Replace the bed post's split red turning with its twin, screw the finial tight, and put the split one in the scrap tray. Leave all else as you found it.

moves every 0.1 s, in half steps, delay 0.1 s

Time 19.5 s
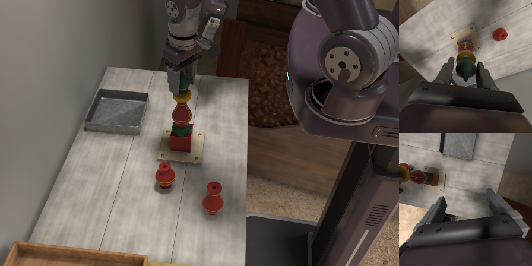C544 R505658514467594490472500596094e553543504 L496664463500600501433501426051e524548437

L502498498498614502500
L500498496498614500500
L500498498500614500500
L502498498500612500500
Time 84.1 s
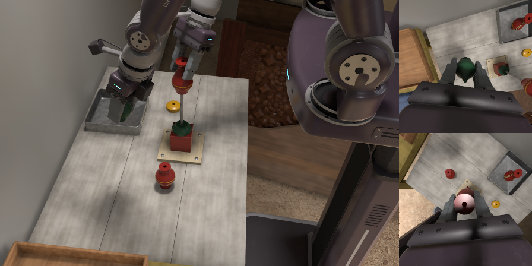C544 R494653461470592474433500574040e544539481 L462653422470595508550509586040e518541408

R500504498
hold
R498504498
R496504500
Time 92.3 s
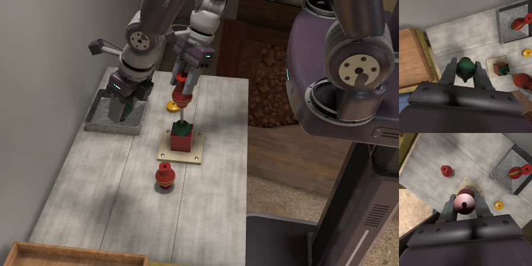C544 R494665461470592475434499575040e542549481 L462653422470595508550509586040e518541408

R502502502
R502502502
R502502500
R502502500
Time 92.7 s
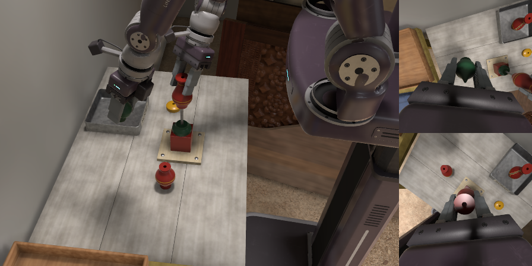C544 R494666461471592475434499575040e541550481 L462653422470595508550509586040e518541408

R502504500
hold
R502502500500500502500
R502502500
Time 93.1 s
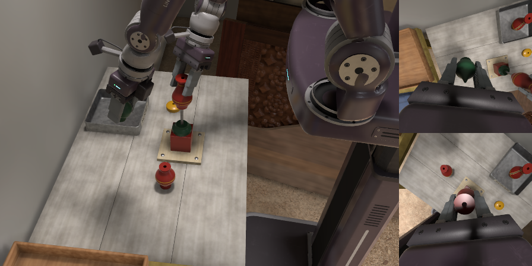C544 R494666461471592475434499575040e541550481 L462653422470595508550509586040e518541408

R502502500500500500500
R502502500
R502502500
R502502500
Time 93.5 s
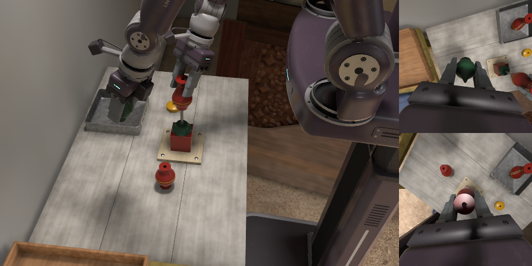C544 R494667461471592475434499575040e541551481 L462653422470595508550509586040e518541408

R502502500
R502504502502502502500
R502504502
hold
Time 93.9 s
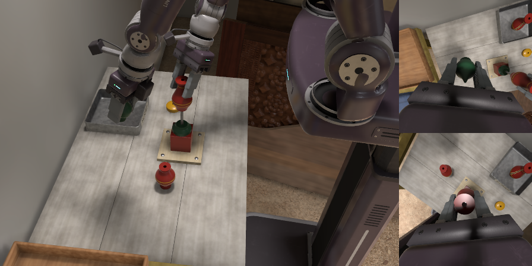C544 R494668461470592475434499575040e541552481 L462653422470595508550509586040e518541408

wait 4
R502502500
R502506500
R502510500
R502512502
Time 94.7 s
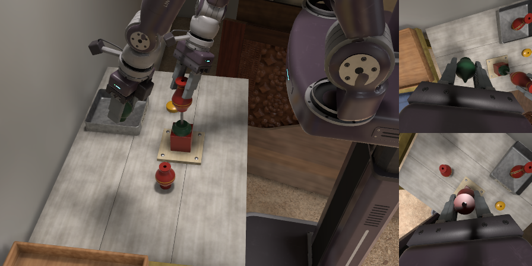C544 R494669461470592475434499576040e541553481 L462653422470595508550509586040e518541408

R502512502
R502512502
R502512502
R502512502
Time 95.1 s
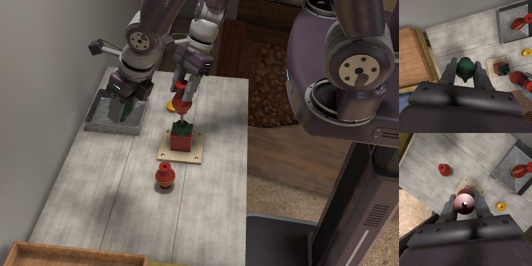C544 R494671461470592475434500575040e541555481 L462653422470595508550509586040e518541408

R502510502
R502510502
R502512502
R502512502
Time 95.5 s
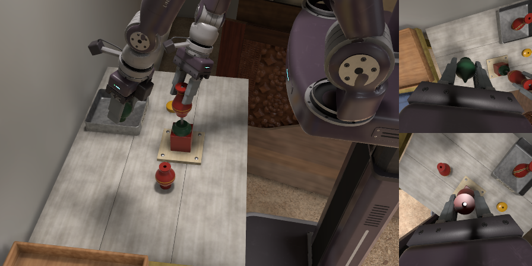C544 R494674461470592474434500575040e541557481 L462653422470595508550509586040e518541408

R502510502
R502510502
R502510502
R502510502
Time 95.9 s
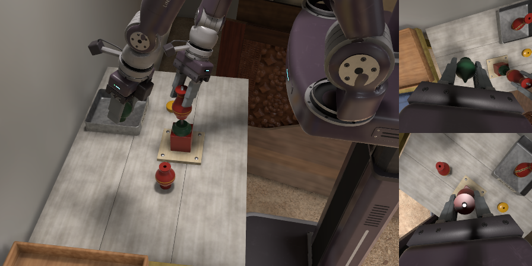C544 R494676461470592475434500575040e541559481 L462653422470595508550509586040e518541408

R502512502
R502512502
R502510502
R502510502
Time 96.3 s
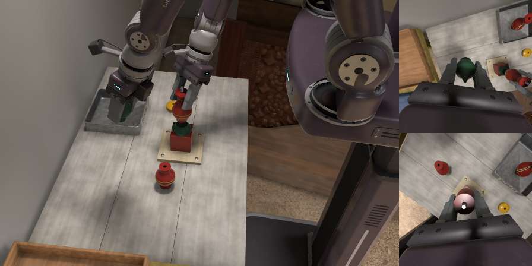C544 R494679461470592475434500575040e540562481 L462653422470595508550509586040e518541408

R502510502
R502510502
R502510502
R502510502
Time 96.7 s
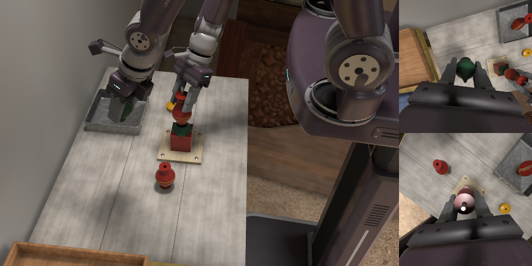C544 R494681461470592475434500575040e540564481 L462653422470595508550509586040e518541408

R502510502
R502510502
R502508502
hold
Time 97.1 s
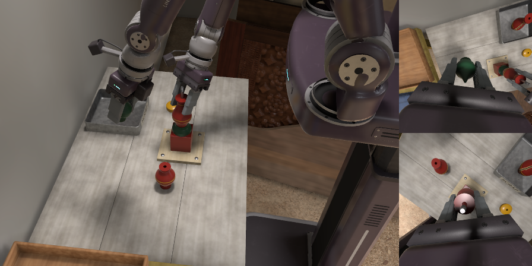C544 R494683461470592475434500575040e540566481 L462653422470595508550509586040e518541408

hold
hold
R502498500500500500500
hold
hold
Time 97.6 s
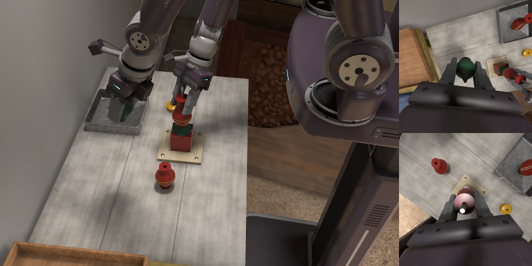C544 R494683461471592475434500575040e540566481 L462653422470595508550509586040e518541408

hold
R502498500500500500521
hold
hold
hold
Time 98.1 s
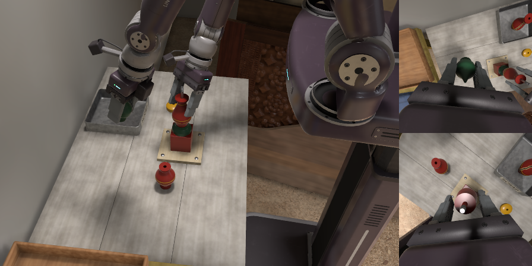C544 R494683461471592475434500575061e540566481 L462653422470595508550509586040e518541408

R500492500500500502500
R502476500502500502500
R502454500
R502428500
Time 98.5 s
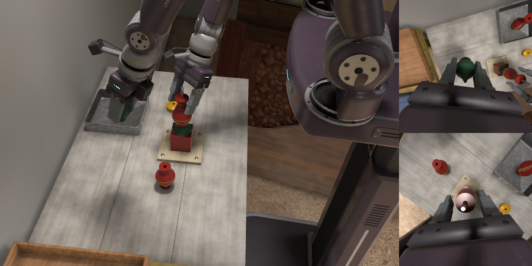C544 R494680461470592475434499575061e541564481 L462653422470595508550509586040e518541408

R502416504
R500418518
R497436536500504500505
R492460558502514498500
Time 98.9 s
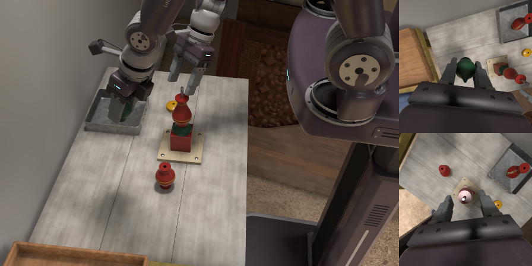C544 R494664464469592475435498576061e542550482 L462653422470595508550509586040e518541408

R491484575502524496512
R489502591502532496500
R489518597502534496505
R487532597502532496500
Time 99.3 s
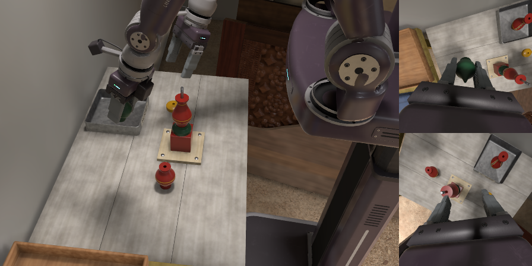C544 R491661480467593482449499586078e541545488 L462653422470595508550509586040e518541408

R489548591502532496505
R490564581502530496500
R494576568504526498500
R495586554504518500500
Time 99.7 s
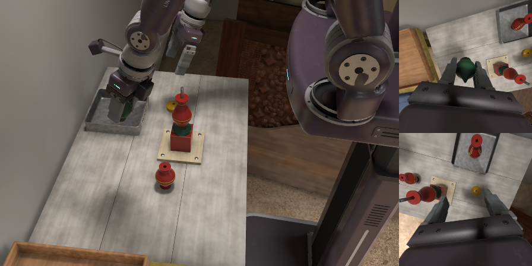C544 R488673498468594490469500595083e536553497 L462653422470595508550509586040e518541408

R498592540502510500500
R499598530
R498600522
R499598514
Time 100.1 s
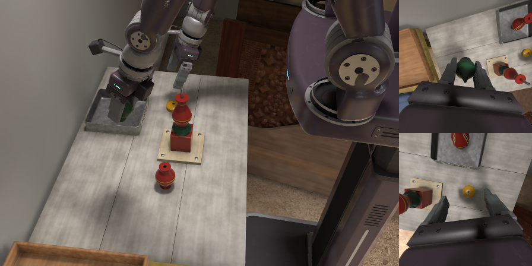C544 R487692506468594493475499597083e533571502 L462653422470595508550509586040e518541408

R501588508
R504566504
R502542502
R502520500
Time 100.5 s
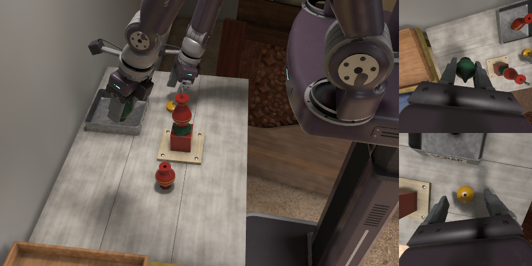C544 R487709507467594493475499597083e532589504 L462653422470595508550509586040e518541408

hold
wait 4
R502498498
hold
hold
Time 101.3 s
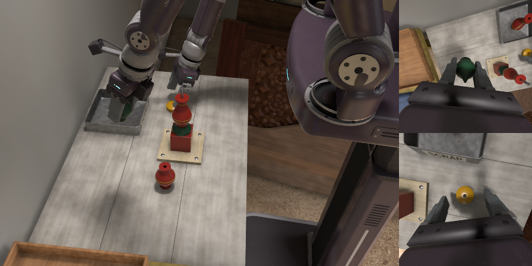C544 R487710507467594493475498597083e533592504 L462653422470595508550509586040e518541408

R500514496
R499532494498498500500
R498542496
R498542498
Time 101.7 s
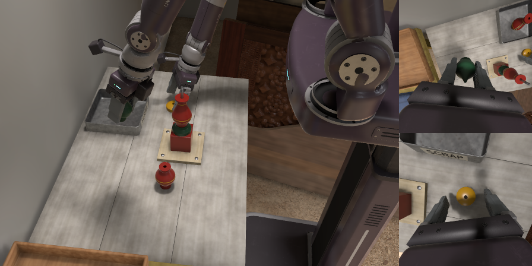C544 R487715506467594492474499597083e532595504 L462653422470595508550509586040e518541408

R500528500
R502512500
R502502500
hold
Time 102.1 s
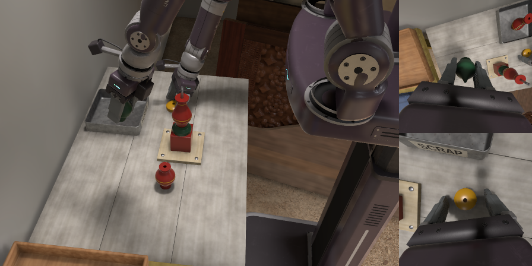C544 R486720507467594492474499597083e531601504 L462653422470595508550509586040e518541408

hold
R502498498500500500460
R502498498500500500460
R502498500500500500460
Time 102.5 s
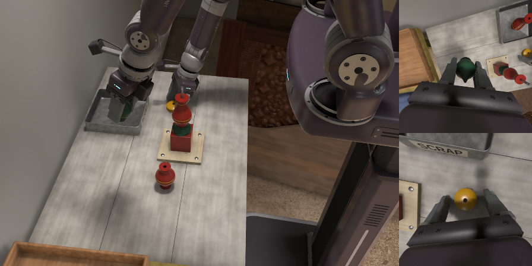C544 R486720506467594492474499597081e531602504 L462653422470595508550509586040e518541408

R502498500500500502460
R502498500500500502490
R502498498500500500490
R500498498500500500490
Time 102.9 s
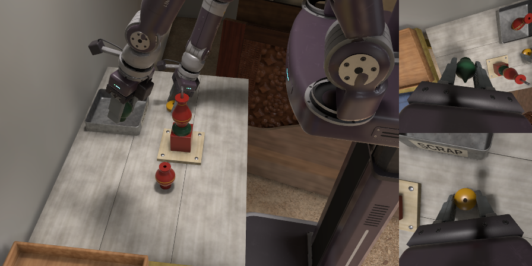C544 R486720507467594492474499597048e532602504 L462653422470595508550509586040e518541408

hold
R502498500
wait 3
R502490498
R502478498
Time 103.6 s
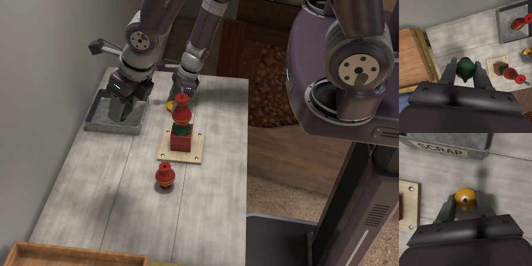C544 R486720506467594492474499597048e532602504 L462653422470595508550509586040e518541408

R502448498
R502418496
R503400490
R506396484
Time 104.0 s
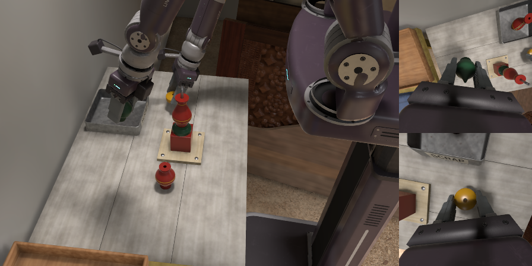C544 R486708506466594492474499597048e533592504 L462653422470595508550509586040e518541408

R506394478
R507394473500498498500
R510400463500492498500
R511404453500484498500
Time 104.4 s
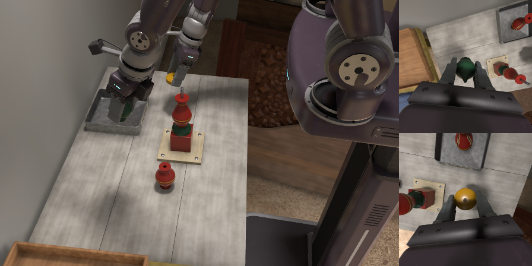C544 R487686502467594492473498596048e535571500 L462653422470595508550509586040e518541408

R512410441498478498500
R513418429498474500500
R516430415498470500500
R519442407498470498500
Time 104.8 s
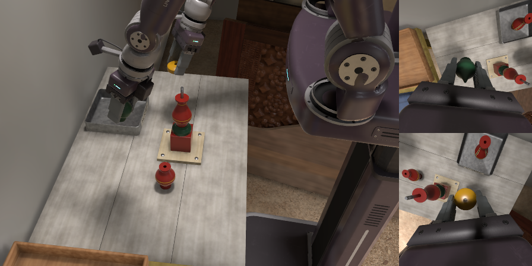C544 R489670491468594488461498592048e537553494 L462653422470595508550509586040e518541408

R519448403498470498500
R519456403498468500500
R516472413498470500500
R515488429498476500500
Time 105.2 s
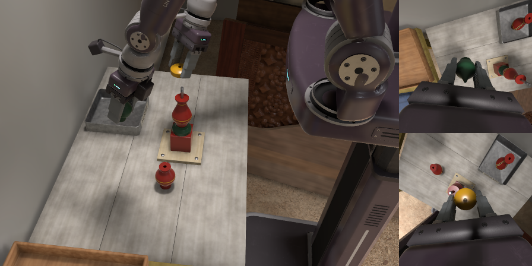C544 R493659470472594481440499580048e539542485 L462653422470595508550509586040e518541408

R511510453
R506522474500494500500
R503518490
hold
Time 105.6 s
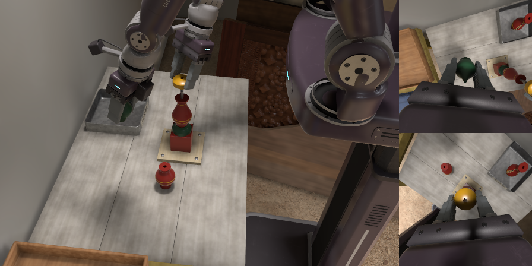C544 R495661461475594479433499574048e539543480 L462653422470595508550509586040e518541408

hold
hold
R504498500
R504500502
R504502502
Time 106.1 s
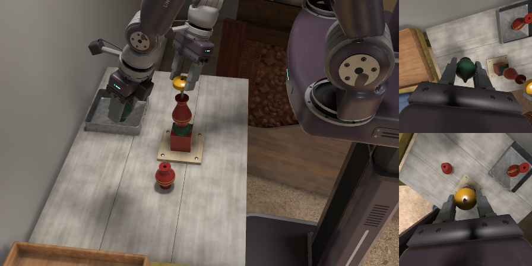C544 R495661461474594478433499574048e539544479 L462653422470595508550509586040e518541408

R504506502
R502508502
R502510500
R504510500
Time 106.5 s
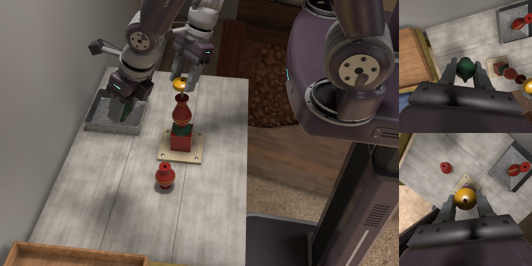C544 R495663462474594478433499574048e539545480 L462653422470595508550509586040e518541408

R502508500
R502510500
R502510500
R502508500
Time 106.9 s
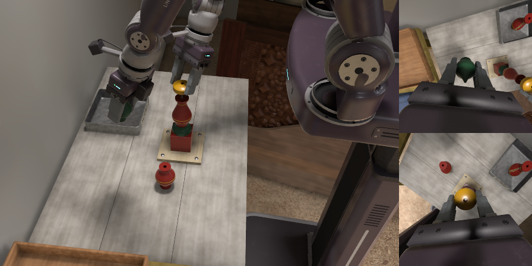C544 R495666462474594478433499574048e539547479 L462653422470595508550509586040e518541408

R504508500
R502510500
R502498500
hold
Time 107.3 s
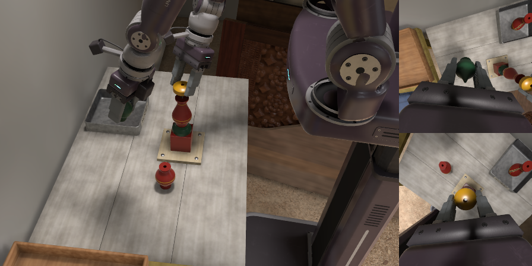C544 R495666462474594478433499574048e539549480 L462653422470595508550509586040e518541408

hold
hold
hold
hold
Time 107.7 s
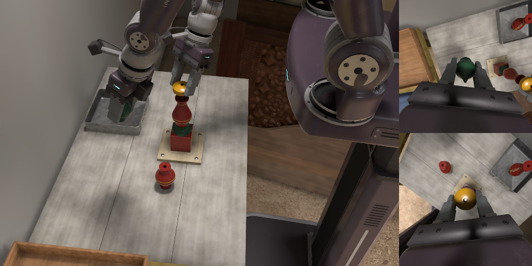C544 R495666462474594478433499574047e539548479 L462653422470595508550509586040e518541408

hold
R502500500
hold
hold
R504500502
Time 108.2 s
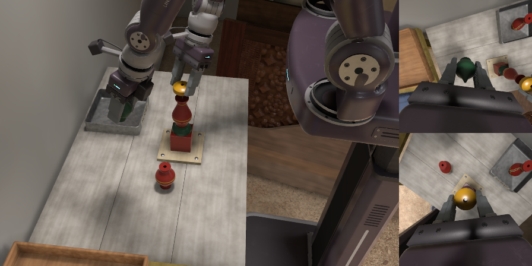C544 R495666462474594478433499574047e539548479 L462653422470595508550509586040e518541408

R504502502
hold
R502506500
R502508498
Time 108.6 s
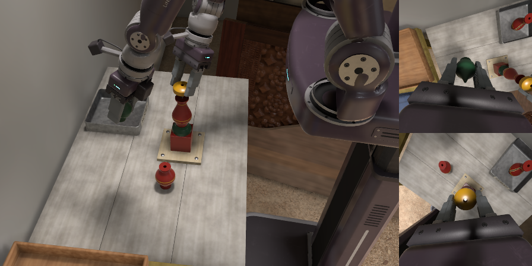C544 R495667462474594478433499574047e539549480 L462653422470595508550509586040e518541408

R502508498
R502508500
R504508500
R502508500
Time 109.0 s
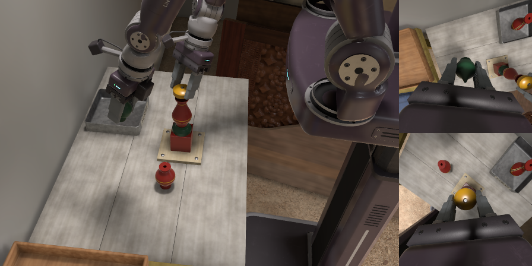C544 R495669462474594478433499574047e538551479 L462653422470595508550509586040e518541408

R502508500
R502508500
R502508500
R504508500
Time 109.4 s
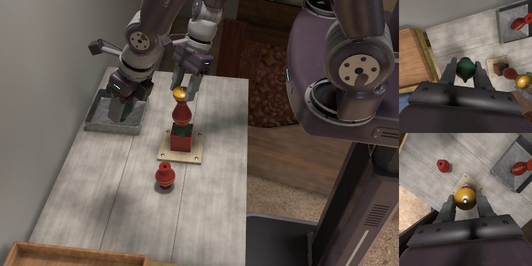C544 R495671462474594478433499574047e538553479 L462653422470595508550509586040e518541408

R504506500
hold
hold
R502498500
hold
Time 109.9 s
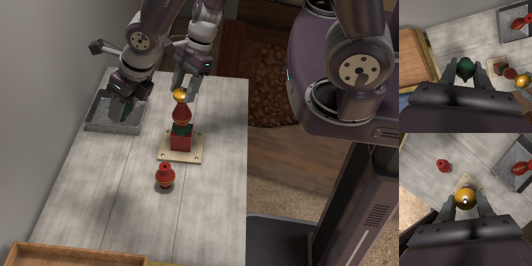C544 R495672462474594478433499574047e538554480 L462653422470595508550509586040e518541408

hold
hold
R502498500500500500524
hold
hold
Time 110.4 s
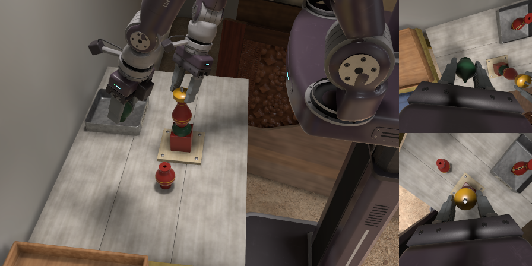C544 R495672462474594478433499574049e538554479 L462653422470595508550509586040e518541408

hold
hold
R502494500
R502486500 L504498502
R504474500 L516500518498506498500
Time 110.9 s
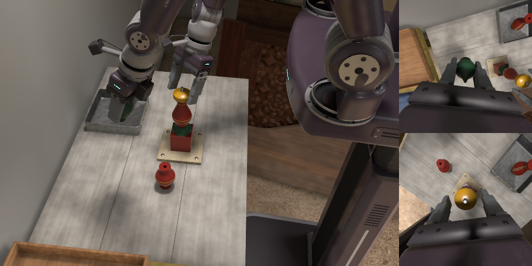C544 R495671462475594478433499574071e538553479 L462653422470595508550509586040e518541408

R504464504500502500503 L533502537497512494500
R508458525500506500500 L554502561493518487500
R513456551500512500505 L569504579492524483500
R518464582498520500500 L576506590492528481500
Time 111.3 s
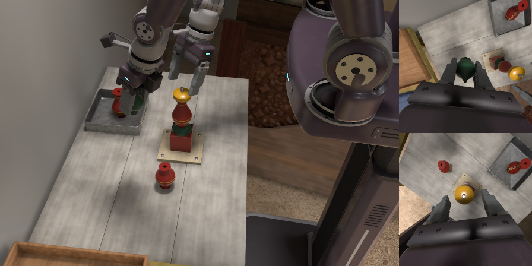C544 R495664465474594479435499576079e539547481 L470653431476597507559509581040e520540412

R522478603498526500505 L578506590492528481500
R524484611500528500500 L580506590492528481500
R524486611502528500505 L578506588494528481500
R524484611502528500500 L569508579494528481500
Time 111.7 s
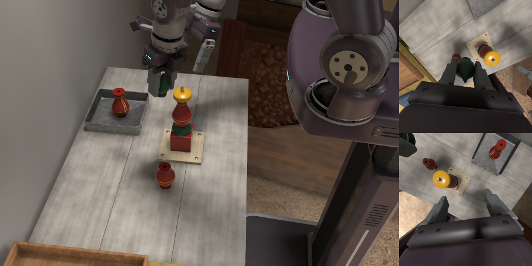C544 R499658486470594483450500587089e545541491 L485655449490599503574505567040e524541423

R524486611500528500504 L558512564494524483500
R520488602500526500500 L542520544497516490500
R520496586502524498500 L524524526
R512508559502516498500 L511518509
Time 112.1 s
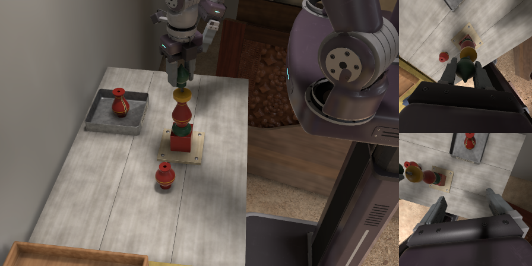C544 R503656508467594488467501594093e549539502 L495658461499600500584501555040e527544433

R509518533502508498500
R505514513 L502498498500500500500
hold
hold
